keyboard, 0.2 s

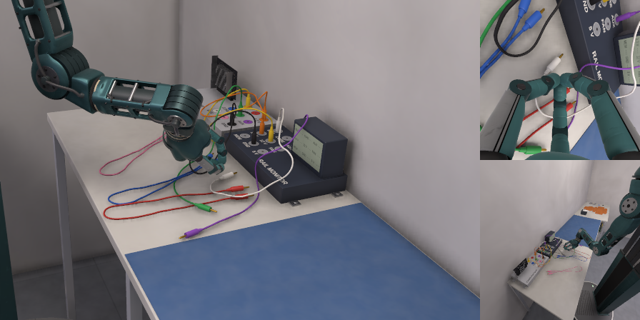R -10 625 1218, 55 70 46, 82 -36 -45, 0, tips 0 -8 153, 7 4 153, -8 4 153. Base. Camera 677, 3 45 89, 100 -6 0

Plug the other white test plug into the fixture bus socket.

> d9 f9 w13 q2 l1 z17 thumb 0 -6 0 index 7 4 1 middle -5 3 0
